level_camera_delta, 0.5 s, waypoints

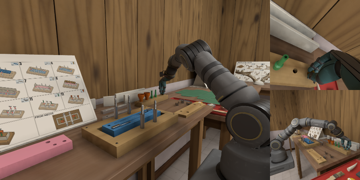R 173 196 958, 0 100 0, -31 0 95, 0, tips 13 33 104, 21 45 106, 5 46 106. Base. Camera 238, 0 18 98, 100 1 0

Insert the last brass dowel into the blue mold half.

R495460495500501500499t500506498i499497499m500496498 B500500500
